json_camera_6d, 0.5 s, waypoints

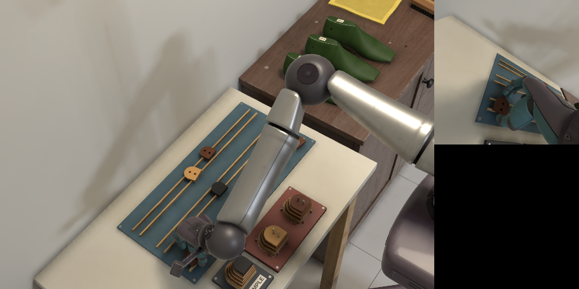R -55 248 1321, 5 60 79, -62 -61 50, 46, tips 15 16 125, 24 77 125, 6 78 125, -10 40 66, -21 39 59. Base. Camera 1211, -6 -62 -78
{"arm": {"position": [-0.055, 0.248, 1.321], "rotation": [-0.787, 0.515, -0.340, -0.615, -0.607, 0.503], "gripper": 0.046, "thumb": [0.015, 0.016, 0.125], "index": [0.024, 0.077, 0.125], "middle": [0.006, 0.078, 0.125], "ring": [-0.010, 0.040, 0.066], "little": [-0.021, 0.039, 0.059]}, "base": [0.000, 0.000, 0.000]}

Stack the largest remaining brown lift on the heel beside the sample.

{"arm": {"position": [-0.054, 0.254, 1.328], "rotation": [-0.786, 0.515, -0.342, -0.616, -0.607, 0.502], "gripper": 0.044, "thumb": [0.015, 0.018, 0.125], "index": [0.024, 0.075, 0.125], "middle": [0.006, 0.075, 0.125], "ring": [-0.010, 0.041, 0.066], "little": [-0.021, 0.039, 0.059]}, "base": [0.000, 0.000, 0.000]}
